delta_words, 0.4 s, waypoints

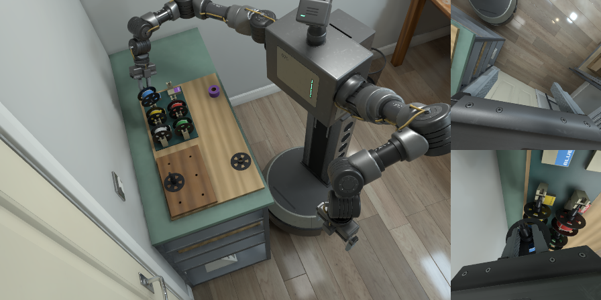R -522 1293 1160, -10 89 -45, 75 36 55, 26. L 193 1135 400, 0 100 0, 61 0 -79, 110. Base. Camera 1500, -10 84 53, 99 12 0

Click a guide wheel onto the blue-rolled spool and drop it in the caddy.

R left 24 down 56 away 85 tipnear 4 cw 13 tipright 15 close 11 L right 0 B500500500
